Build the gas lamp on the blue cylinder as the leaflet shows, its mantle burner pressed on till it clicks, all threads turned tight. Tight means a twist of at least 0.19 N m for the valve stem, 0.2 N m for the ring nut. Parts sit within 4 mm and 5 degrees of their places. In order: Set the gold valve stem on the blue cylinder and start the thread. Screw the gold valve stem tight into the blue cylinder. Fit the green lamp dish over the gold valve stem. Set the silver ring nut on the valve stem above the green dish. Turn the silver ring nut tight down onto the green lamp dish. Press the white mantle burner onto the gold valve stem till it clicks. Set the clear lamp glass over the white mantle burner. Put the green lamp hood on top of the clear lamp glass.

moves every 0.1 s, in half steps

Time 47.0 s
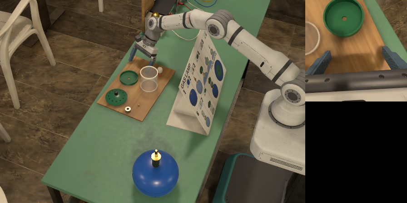C550 R485847598462585463430500571110e572754568

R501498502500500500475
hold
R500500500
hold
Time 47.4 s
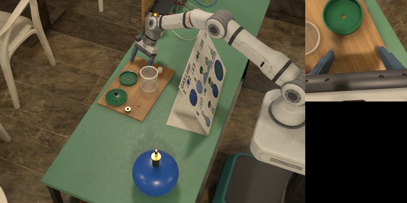C550 R485847598462585463430500571091e572754569

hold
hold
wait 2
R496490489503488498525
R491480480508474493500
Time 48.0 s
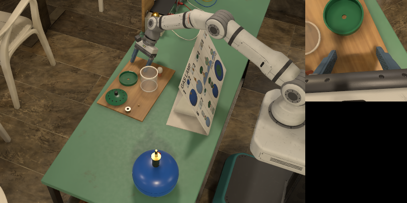C550 R485847598464585462428500569085e571754568

R488476472513458490500
R488476472518446487500
R488472472523438487500
R488470472526434489500
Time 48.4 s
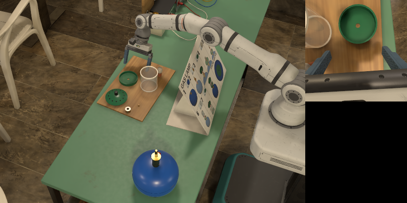C550 R482841592485592464407500537110e565761563

R487468473528432493500
R485468474528432496500
R482470473528432500500
R480472473527432503500
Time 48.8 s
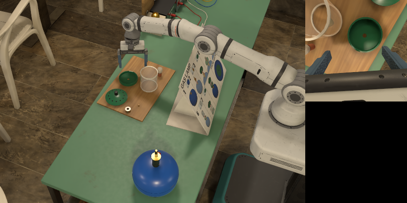C550 R479835586502598482401499487110e560762554

R480474473526438506500
R482480476521446509500
R483488478513460506500
R485498481509476504500
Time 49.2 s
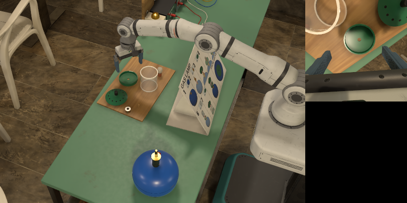C550 R475831580501600498414500449110e558753546

R490504487504488502500
hold
hold
hold
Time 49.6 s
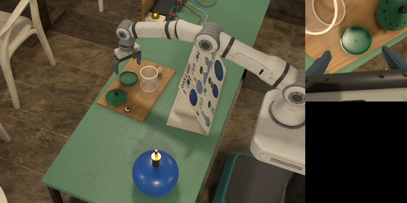C550 R474831579500600500417500444110e558752544

hold
hold
R500516500
R499534498
R499546498
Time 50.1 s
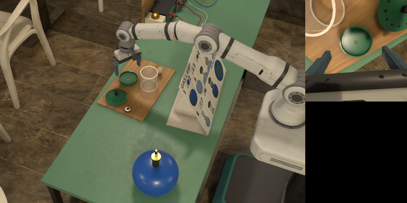C550 R474835579500600500417500445110e557754545

R500546500
R502548499
R500546500
R500538500
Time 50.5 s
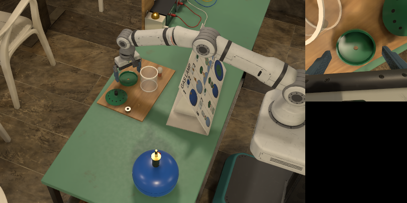C550 R474845579500600500417500445110e556759545

R500528500
R500514500
hold
hold
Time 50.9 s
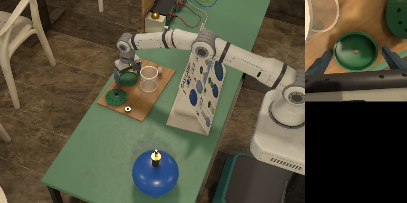C550 R473849579500600500417500445110e556762545

R502498499502500499475
hold
R500500500500500500500
hold
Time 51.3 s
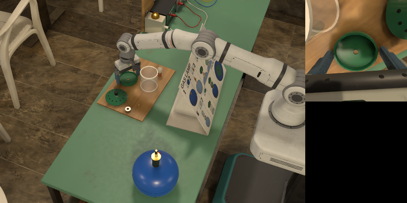C550 R474849578500600500417500445097e556761545

hold
hold
hold
R500498500500500500493
R500498500500500500504
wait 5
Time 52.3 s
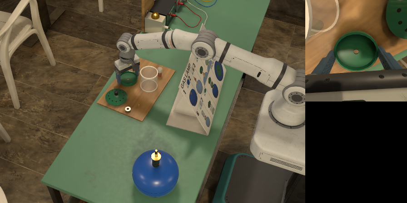C550 R473849579500600500417500445090e556762545

R502486499
R502472499
R501454497
R499442491
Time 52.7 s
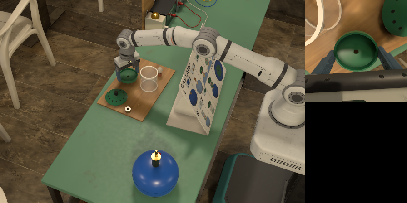C550 R473842578500600500417500445090e556758545

R497426479500502500500
R497414463
R497412442500504500500
R497418426500504500500
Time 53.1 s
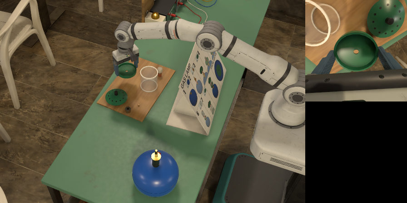C550 R473825568500600500415500447090e558746540

R499426418500504500500
R502434411
R505440405
R508446401
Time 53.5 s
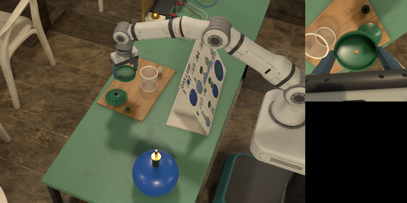C550 R473811549500600500415500448090e561733529

R510452402
R515456401
R518460399
R522462397
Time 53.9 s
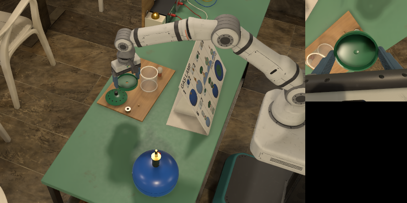C550 R477802527500600500415500448090e566722518

R523466396
R528468396
R531470397500498500500
R533472398
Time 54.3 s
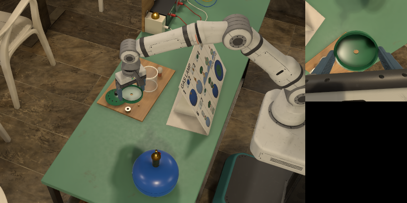C550 R483795505500600501415500447090e572713508

R536476398497496499500
R539478399
R542480400500496500500
R543484399
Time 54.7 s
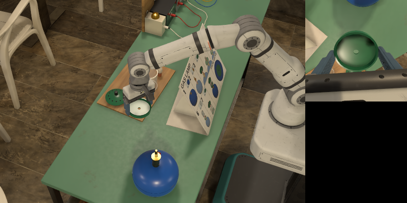C550 R492791483500600500417500445090e579707498

R546488400500496500500
R545492402499494498500
R542500409499492498500
R535506420498492501500
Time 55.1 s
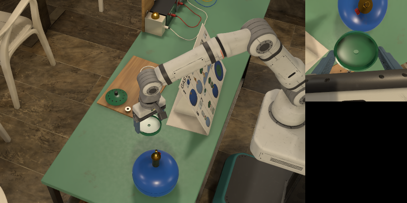C550 R501790462500600500419500441090e585704490

R526508441498492501500
R516508460500494500500
R507506480
hold
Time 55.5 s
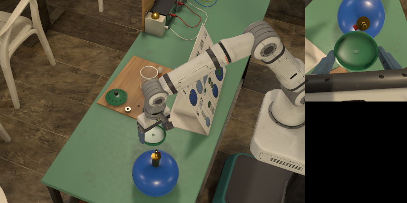C550 R504792455500600500421500438090e587703486

hold
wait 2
R500500500
hold
R500502500
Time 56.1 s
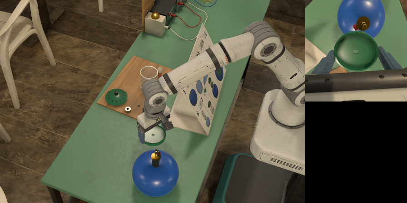C550 R504792455500600500421500438090e587703486

hold
hold
hold
R504498486
R506500471
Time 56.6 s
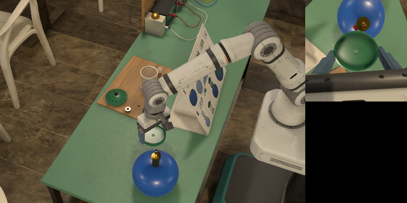C550 R504792454500600500421500438090e587703485

R509502456
R510504450
R511506455
R508510465
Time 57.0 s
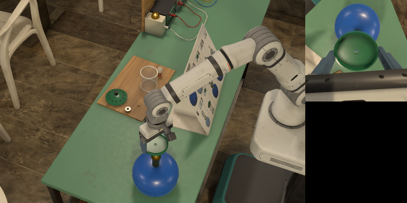C550 R507793444500600501421500438090e587705481

R505514481
R501514495
R502508499
hold
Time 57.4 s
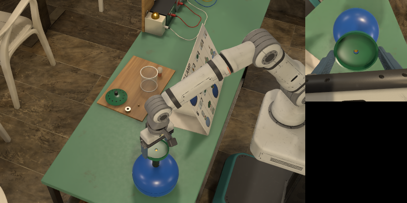C550 R507796442500600500421500438090e587706479

hold
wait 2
R500500500
R500504500
R500508500
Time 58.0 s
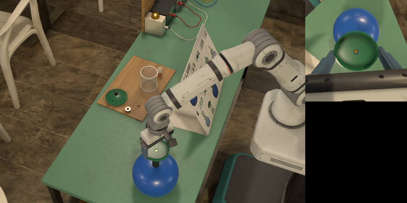C550 R507796442500600500421500438090e586706479

R500510500
R500510500
R500510500
R500510500
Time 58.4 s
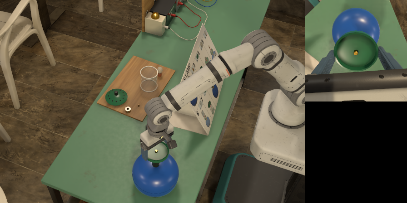C550 R507799442500600500421500438090e586706479

R500510500500498500500
R501510502
R501512502
R500512500
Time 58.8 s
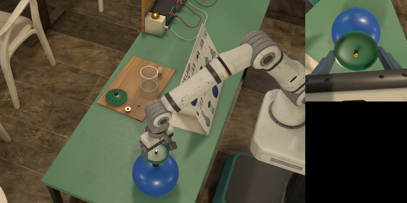C550 R507801442500600500422500438090e585707479

R500510500
R500510500
R500510500
R500510500
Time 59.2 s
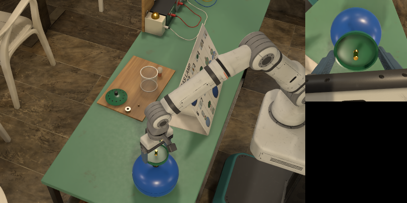C550 R507804442500600500422500438090e584708478

R500510500
R500510500
R500510500
R502510499
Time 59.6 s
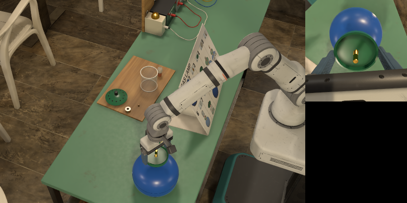C550 R507806442500600500422500438090e584709478

R502510499
R502512499
R500500500
hold
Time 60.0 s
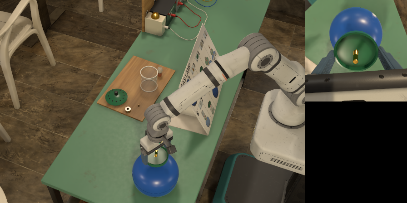C550 R507806442500600501422500438090e583709478

hold
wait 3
R502500499500500500516
hold
hold
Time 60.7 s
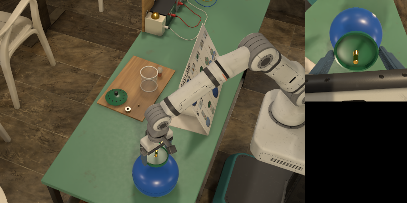C550 R507806442500600500422500438101e584709478

hold
hold
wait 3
R501478502
R499458503
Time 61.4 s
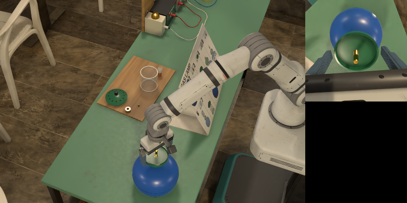C550 R507805442500600501422500438106e584708478

R497448506498502501500
R495452515
R485466539500500500500
R479484563500496500500
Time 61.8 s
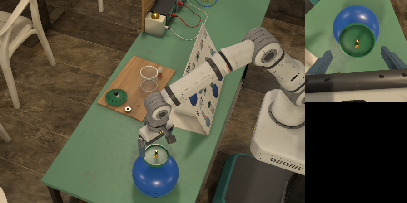C550 R506795446500600500421500438106e586705481

R472504583500490500500
R468516592502486499460
R465526596502484499460
R465530596500484500460
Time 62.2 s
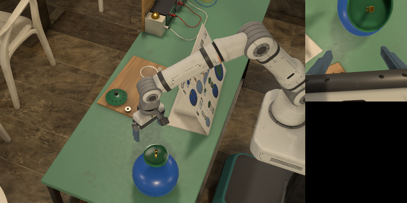C550 R499798465500600500427500431100e582706489

R467534595500482500460
R469536594500482500460
R468538592500482500466
R468538592500482500500
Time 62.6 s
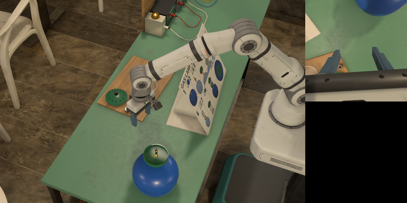C550 R491806485500600499437500422064e576710498

R468542592502480499500
R467544591503480501500
R468546588501480502500
R469548587500480500500
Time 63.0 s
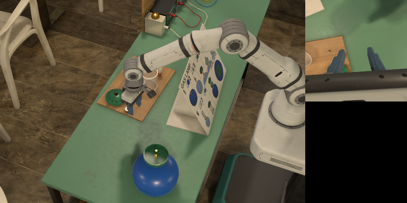C550 R484815505500600500450500414048e569718507

R469552587500480500500
R470554584500480500500
R476554574501484502500
R481550559501490502500
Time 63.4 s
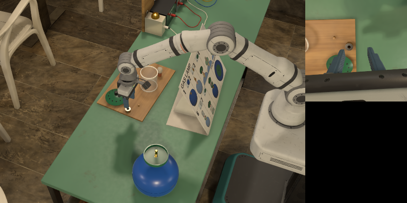C550 R478827523500600499462499407048e562728516

R485542539
R491530524
R497516511
hold
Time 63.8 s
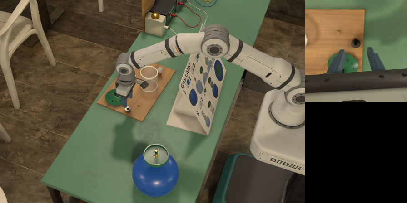C550 R476834529500600500464500407048e559734519

hold
hold
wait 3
R501498497
hold
